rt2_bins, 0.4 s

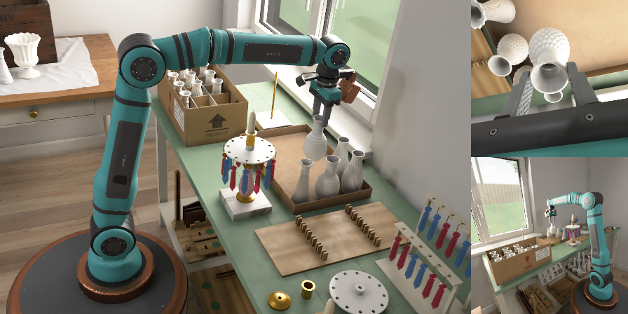R 702 -195 240, 0 0 -100, 18 98 0, 45. Base. Camera -269 -1169 962, 47 69 -55, 85 -53 6

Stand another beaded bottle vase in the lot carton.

0 117 203 171 128 128 128 173 128 128 128
